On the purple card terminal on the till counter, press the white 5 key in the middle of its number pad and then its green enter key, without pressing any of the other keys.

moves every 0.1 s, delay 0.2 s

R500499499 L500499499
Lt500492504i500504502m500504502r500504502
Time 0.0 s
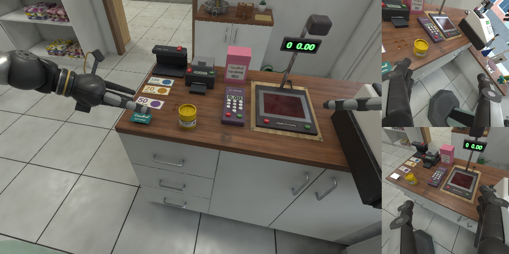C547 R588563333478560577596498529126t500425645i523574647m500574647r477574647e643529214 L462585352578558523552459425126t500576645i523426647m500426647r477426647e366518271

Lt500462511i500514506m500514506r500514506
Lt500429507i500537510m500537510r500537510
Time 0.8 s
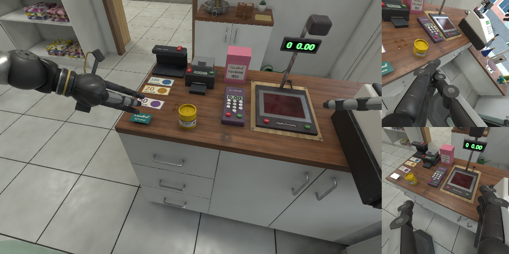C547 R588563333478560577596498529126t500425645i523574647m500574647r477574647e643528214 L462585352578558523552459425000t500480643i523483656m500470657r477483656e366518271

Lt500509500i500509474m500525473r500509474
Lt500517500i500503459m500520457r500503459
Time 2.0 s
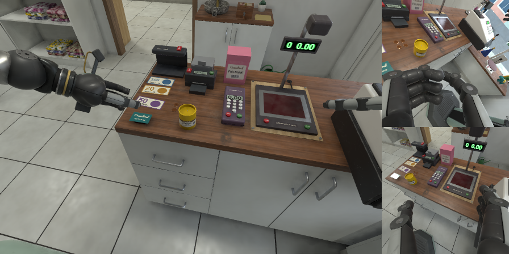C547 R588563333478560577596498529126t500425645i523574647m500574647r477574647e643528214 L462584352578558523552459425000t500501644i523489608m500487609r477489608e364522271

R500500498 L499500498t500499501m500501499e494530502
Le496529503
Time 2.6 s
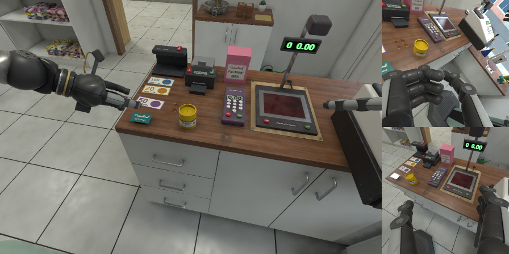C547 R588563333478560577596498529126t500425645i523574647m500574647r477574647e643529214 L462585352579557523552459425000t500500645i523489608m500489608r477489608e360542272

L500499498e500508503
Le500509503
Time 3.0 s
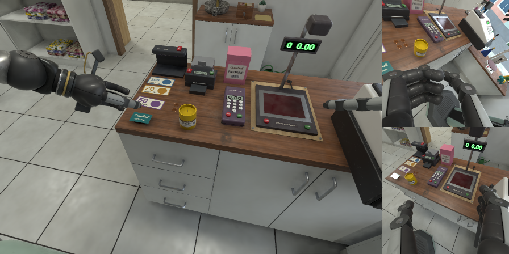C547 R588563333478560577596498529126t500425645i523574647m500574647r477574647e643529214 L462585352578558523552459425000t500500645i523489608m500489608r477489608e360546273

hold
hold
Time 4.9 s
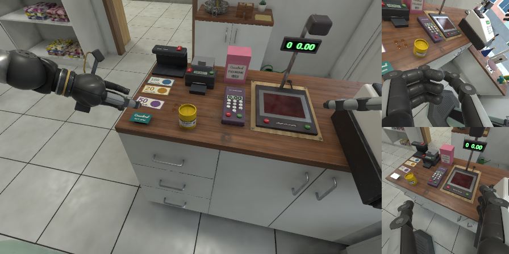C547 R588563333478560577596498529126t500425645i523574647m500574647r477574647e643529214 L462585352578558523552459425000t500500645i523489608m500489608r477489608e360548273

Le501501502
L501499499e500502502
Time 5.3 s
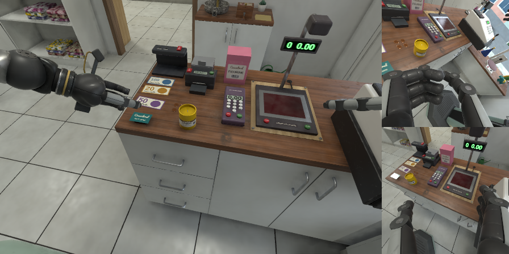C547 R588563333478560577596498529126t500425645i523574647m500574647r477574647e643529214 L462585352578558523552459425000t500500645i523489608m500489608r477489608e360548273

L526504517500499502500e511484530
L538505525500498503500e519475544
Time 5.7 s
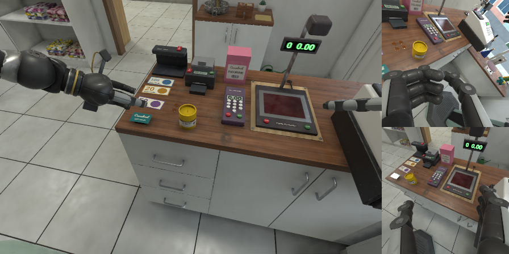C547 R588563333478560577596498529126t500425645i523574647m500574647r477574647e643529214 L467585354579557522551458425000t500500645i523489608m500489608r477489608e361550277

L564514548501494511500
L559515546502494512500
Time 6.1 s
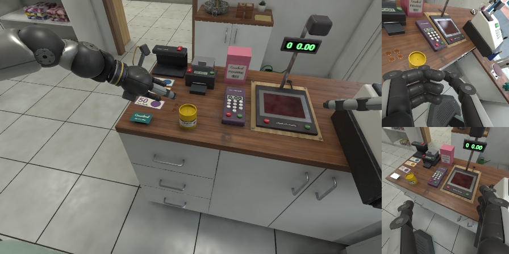C547 R589563333479560577596497529126t500425645i523574647m500574647r477574647e643528214 L489590369573563525557463427000t500500645i523489608m500489608r477489608e373541299

L538513522501495506500
R498498497 L539515523500496506500e551492534
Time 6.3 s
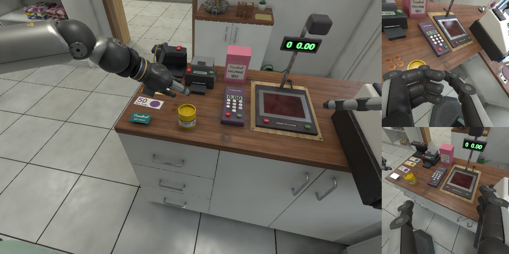C548 R588563332478560577596498529126t500425645i523574647m500574647r477574647e642528213 L497593375569567528561467429000t500500645i523489608m500489608r477489608e382535310

L541517525500496507500e555493531
L541520525501495507500e559497528
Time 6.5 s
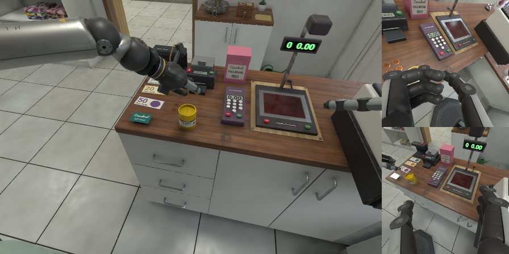C547 R588563332479560577596497529126t500425645i523574647m500574647r477574647e643529213 L506596381565570530565470430000t500500645i523489608m500489608r477489608e393533318

L539522524501494508500
L537522523501495508500
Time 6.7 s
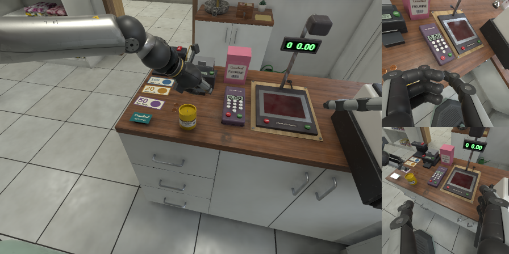C547 R588563332479560577596497529126t500425645i523574647m500574647r477574647e643529213 L515600387560574532569474432000t500500645i523489608m500489608r477489608e405531325

L537524522501495508500
L534527521500494508500
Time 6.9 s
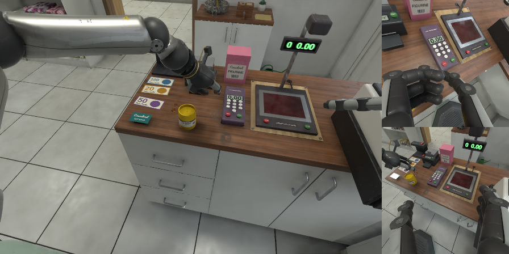C548 R588563332479560577596498529126t500425645i523574647m500574647r477574647e642529213 L523605393554577534573478435000t500500645i523489608m500489608r477489608e417531330

L530528519500494508500
L525528518500495508500
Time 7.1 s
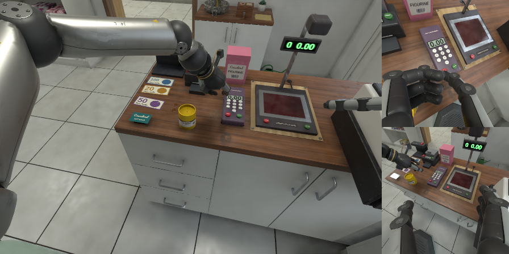C547 R588563332479560577596498529126t500425645i523574647m500574647r477574647e642529213 L531611398548580536576483438000t500500645i523489608m500489608r477489608e431532333

L518525514501496506500
L513522510501497505500
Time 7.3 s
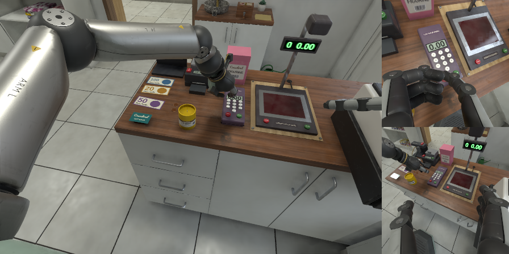C547 R588563332479560577596498529126t500425645i523574647m500574647r477574647e642529213 L537617403541583538580488441000t500500645i523489608m500489608r477489608e444535335

L507516507500497504500
L504510503500498502500
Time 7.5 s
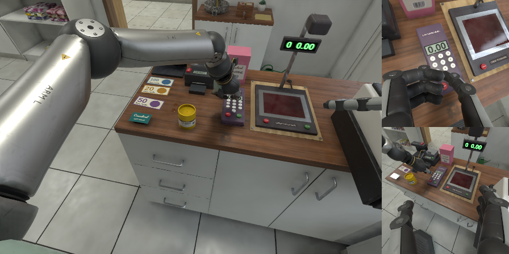C547 R588563332478560577596498529126t500425645i523574647m500574647r477574647e642529213 L541623406536585539582492443000t500500645i523489608m500489608r477489608e454538335

L501505501501499501500
hold
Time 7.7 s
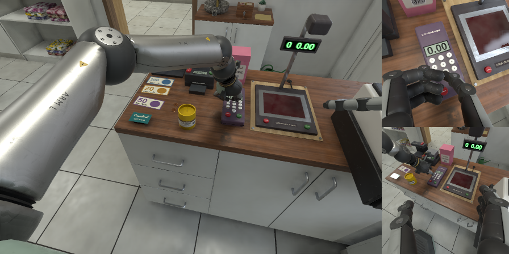C547 R588563332478560577596498529126t500425645i523574647m500574647r477574647e642529213 L543626408533586540583494445000t500500645i523489608m500489608r477489608e461541334

hold
hold
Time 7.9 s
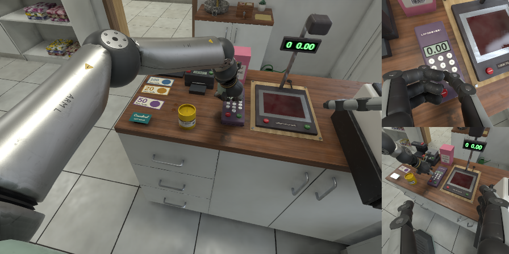C547 R588563332478560577596498529126t500425645i523574647m500574647r477574647e642528213 L543627408532586540583495445000t500500645i523489608m500489608r477489608e463542333

L499499499
hold
L500500500
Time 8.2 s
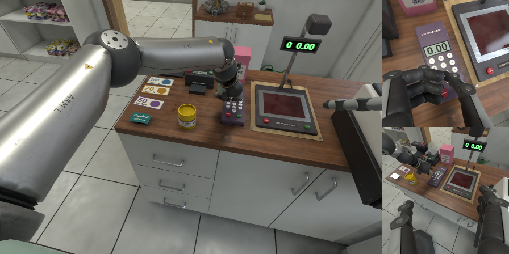C547 R588563332478560577596498529126t500425645i523574647m500574647r477574647e642529213 L543627408532586540583495445000t500500645i523489608m500489608r477489608e463542334

L500502502
L500503502
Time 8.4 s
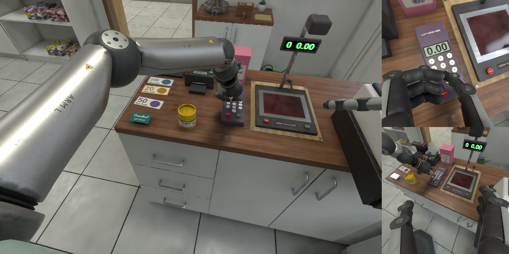C547 R588563332478560577596498529126t500425645i523574647m500574647r477574647e642529213 L543627408532586540583495445000t500500645i523489608m500489608r477489608e463542333

L501503502
L501502503
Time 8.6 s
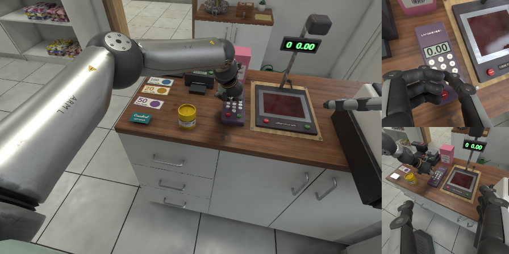C547 R588563332478560577596498529126t500425645i523574647m500574647r477574647e642529213 L544628409532586540583495445000t500500645i523489608m500489608r477489608e464543333

L501502503
L501502502
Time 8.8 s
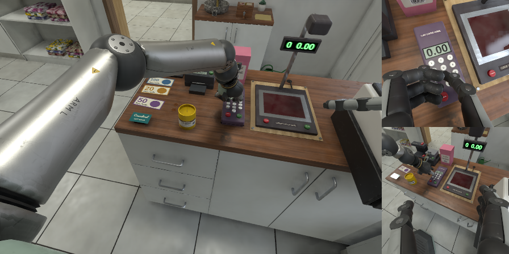C547 R588563332478560577596498529126t500425645i523574647m500574647r477574647e642529213 L544629410532586540583495445000t500500645i523489608m500489608r477489608e466544333

L501503502
L501503502
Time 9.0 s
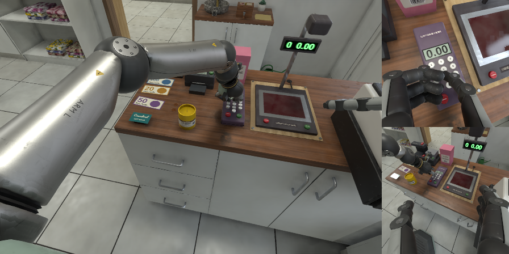C547 R588563332478560577596498529126t500425645i523574647m500574647r477574647e642529213 L544629411532586540583495445000t500500645i523489608m500489608r477489608e467545333

L500503502
L500503502
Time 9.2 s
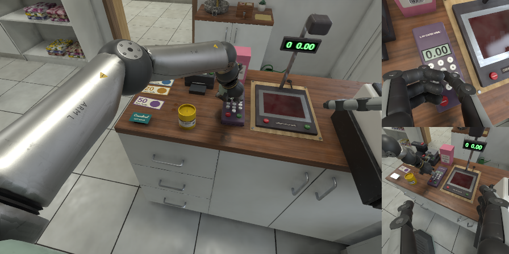C547 R588563332478560577596498529126t500425645i523574647m500574647r477574647e642529213 L545630412532586540583495445000t500500645i523489608m500489608r477489608e468546332

L500503502
L500504501
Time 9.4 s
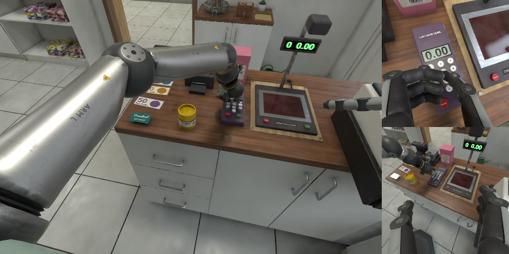C547 R588563332478560577596498529126t500425645i523574647m500574647r477574647e642529213 L545631412532586540583495445000t500500645i523489608m500489608r477489608e470547332

L499505500
L499504499
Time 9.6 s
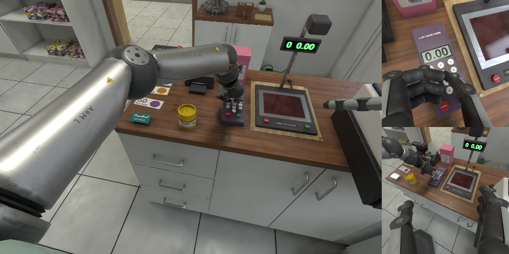C547 R588563332478560577596498529126t500425645i523574647m500574647r477574647e642529213 L546632413532586540583495445000t500500645i523489608m500489608r477489608e471548332

L498503499
L498504499
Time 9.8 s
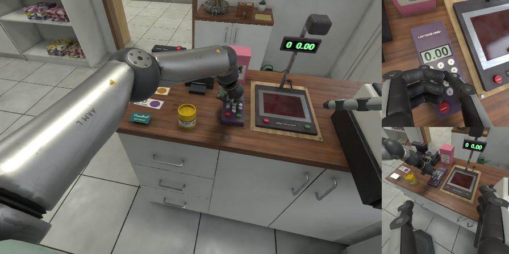C547 R588563332478560577596498529126t500425645i523574647m500574647r477574647e642529213 L546633413532586540583495445000t500500645i523489608m500489608r477489608e472549331

L499504499
L499504498
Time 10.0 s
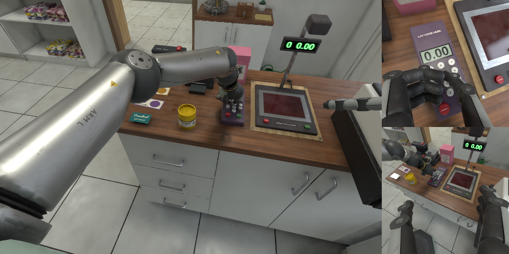C547 R588563332478560577596498529126t500425645i523574647m500574647r477574647e642529213 L546634413532586540583495445000t500500645i523489608m500489608r477489608e472550331

L499504498
L498504498t500501500
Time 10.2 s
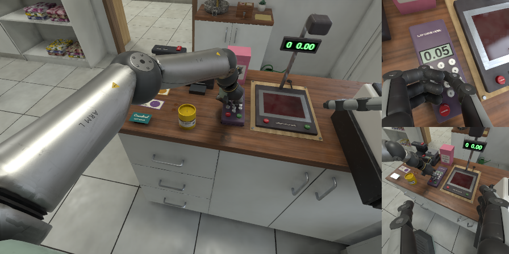C547 R588563332478560577596498529126t500425645i523574647m500574647r477574647e642529213 L546635413532586540583495445000t500499645i523489608m500489608r477489608e473551331

L498499499
hold
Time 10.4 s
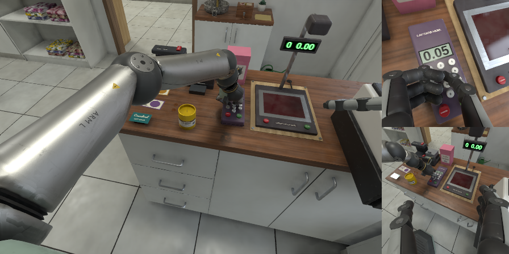C547 R588563332478560577596498529126t500425645i523574647m500574647r477574647e642529213 L546636414532585541583495445000t500499645i523489608m500489608r477489608e473551331

hold
Lt500502501
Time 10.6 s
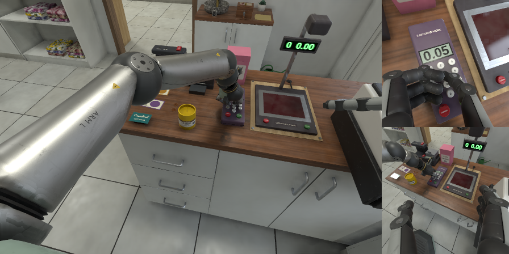C547 R588563332478560577596498529126t500425645i523574647m500574647r477574647e642528213 L546635414532586541583495445000t500499644i523489608m500489608r477489608e473551331

hold
hold
L498491498
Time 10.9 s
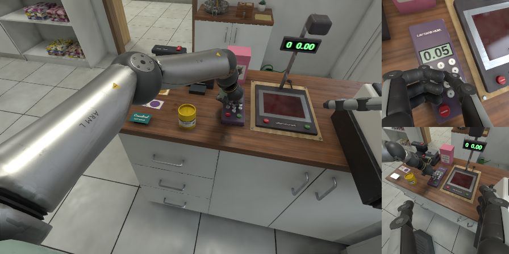C547 R588563332478560577596498529126t500425645i523574647m500574647r477574647e642528213 L546635413532586540583495445000t500499645i523489608m500489608r477489608e473551331

L499483497
L500483488
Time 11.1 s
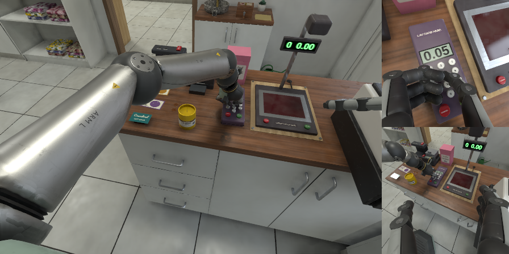C547 R588563332478560577596498529126t500425645i523574647m500574647r477574647e642529213 L546635413532586540583495445000t500500645i523489608m500489608r477489608e473551331

L501488478t500499500
L502494469t500499500
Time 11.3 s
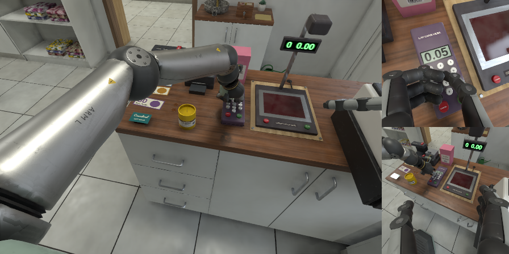C548 R588563332478560577596498529126t500425645i523574647m500574647r477574647e642529213 L546631412532586541583495445000t500501645i523489608m500489608r477489608e472549331

L503499464
L502505468
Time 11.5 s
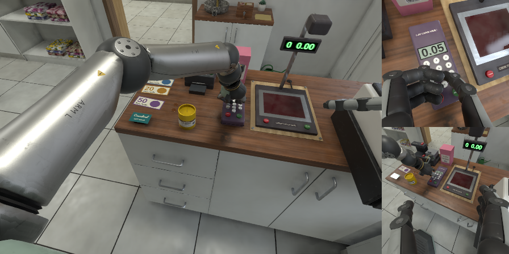C547 R588563332478560577596498529126t500425645i523574647m500574647r477574647e642529213 L547629407532585541583495445000t500500645i523489608m500489608r477489608e468545332

L502507478
L501506489
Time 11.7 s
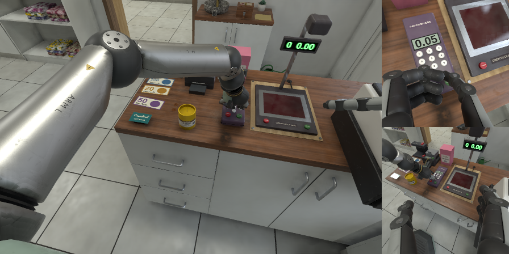C547 R588563332478560577596498529126t500425645i523574647m500574647r477574647e642529213 L548630399532585541583495445000t500500645i523489608m500489608r477489608e464543333

L499502496
hold
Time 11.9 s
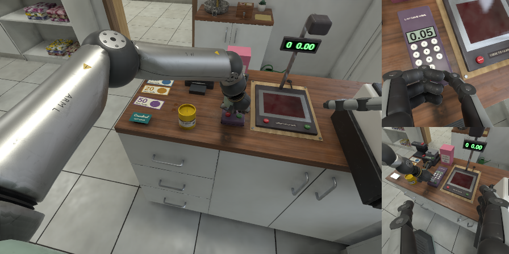C547 R588563332478560577596498529126t500425645i523574647m500574647r477574647e642529213 L548632396532586541583495445000t500500645i523489608m500489608r477489608e462543334

hold
hold
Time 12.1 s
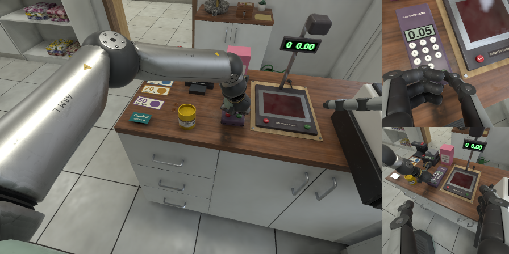C547 R588563332478560577596498529126t500425645i523574647m500574647r477574647e642529213 L548632395532586541583495445000t500500645i523489608m500489608r477489608e462543334

hold
L499498499
L498498499
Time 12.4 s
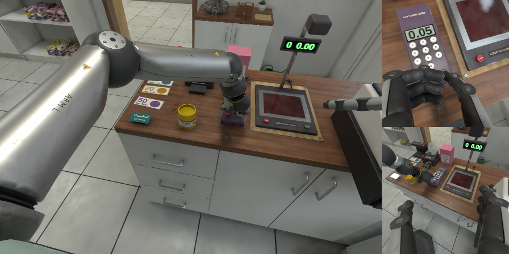C547 R588563332478560577596498529126t500425645i523574647m500574647r477574647e642529213 L548632395532586540583495445000t500500645i523489608m500489608r477489608e462543334

hold
hold
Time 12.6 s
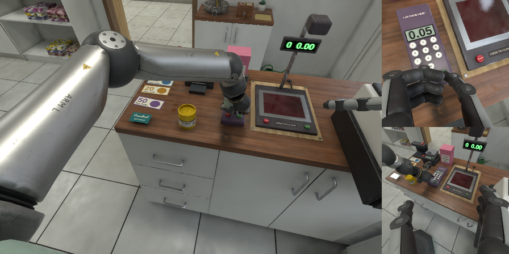C547 R588563332478560577596498529126t500425645i523574647m500574647r477574647e642529213 L548632395532586540583495445000t500500645i523489608m500489608r477489608e462543334

hold
L499500499
L499501499
L499502499
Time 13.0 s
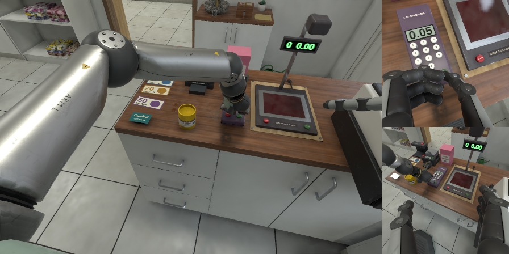C547 R588563332478560577596498529126t500425645i523574647m500574647r477574647e642529213 L548632395532586540583495445000t500500645i523489608m500489608r477489608e462543334

L499503499
L499503499
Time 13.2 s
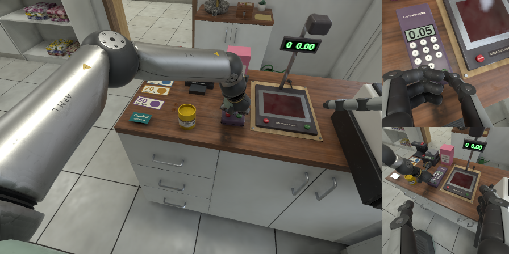C547 R588563332478560577596498529126t500425645i523574647m500574647r477574647e642529213 L548632395532586540583495445000t500500645i523489608m500489608r477489608e462543334

L499503499
L499504499
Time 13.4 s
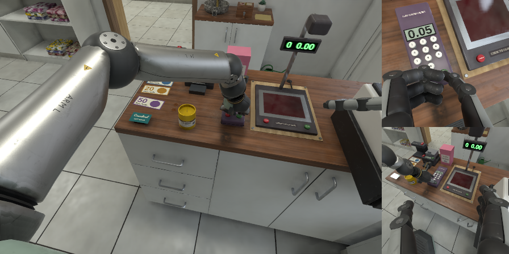C547 R588563332478560577596498529126t500425645i523574647m500574647r477574647e642529213 L548633395532586540583495445000t500500645i523489608m500489608r477489608e462543334

L499504499
L499504499
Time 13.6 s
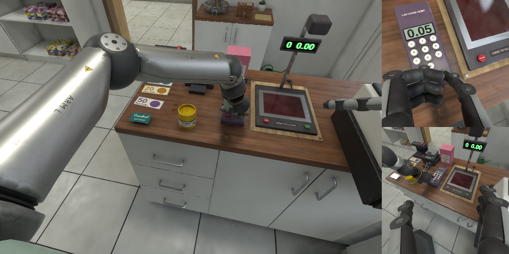C547 R588563332478560577596498529126t500425645i523574647m500574647r477574647e642529213 L548634395532586540583495445000t500500645i523489608m500489608r477489608e463544334

L498504499
L498504499t500501500
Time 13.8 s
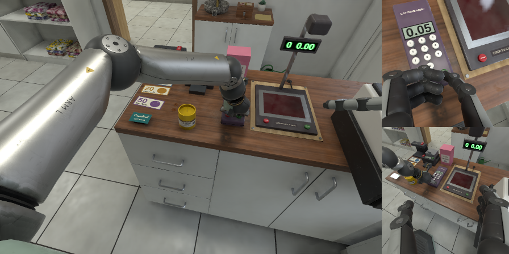C547 R588563332478560577596498529126t500425645i523574647m500574647r477574647e642529213 L548635395532586540583495445000t500500645i523489608m500489608r477489608e463545334

L499499499
L498499499
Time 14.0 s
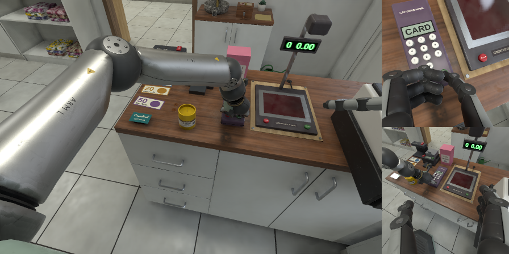C547 R588563332478560577596498529126t500425645i523574647m500574647r477574647e642529213 L549636395532585541583495445000t500499645i523489608m500489608r477489608e463545334

hold
hold
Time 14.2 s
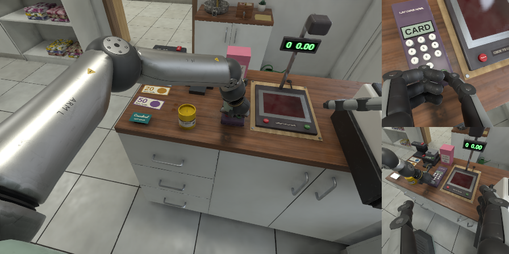C547 R588563332478560577596498529126t500425645i523574647m500574647r477574647e642529213 L549636395532586541583495445000t500499644i523489608m500489608r477489608e463545334

hold
Lt500501501
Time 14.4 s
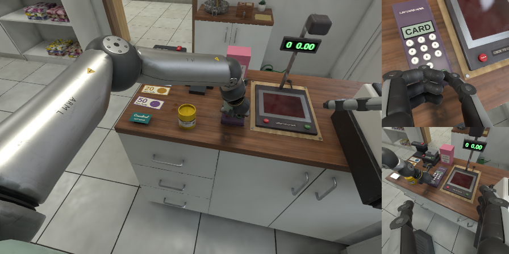C547 R588563332478560577596498529126t500425645i523574647m500574647r477574647e642528213 L549635395532586540583495445000t500500645i523489608m500489608r477489608e463545334

L498497499
L498488498
L496478496t500501501
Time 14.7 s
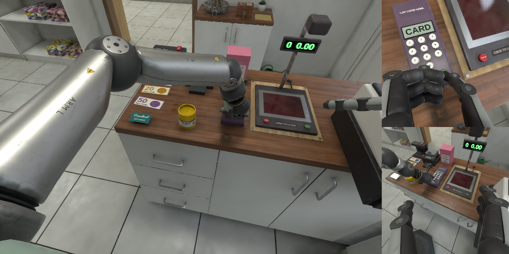C547 R588563332478560577596498529126t500425645i523574647m500574647r477574647e642529213 L548635395532586541583495445000t500500645i523489608m500489608r477489608e463545334

L493468492501500499500
L488463486t500499500
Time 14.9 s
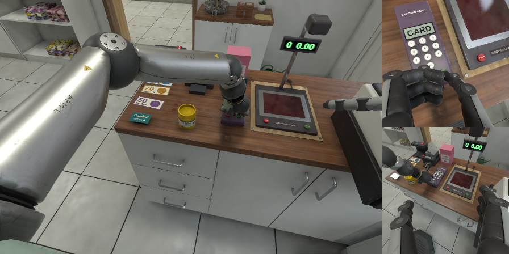C547 R588563332478560577596498529126t500425645i523574647m500574647r477574647e642529213 L548632395532586540583495445000t500500645i523489608m500489608r477489608e462544334

L483463480501500498500t500499499
L480466476502500498500
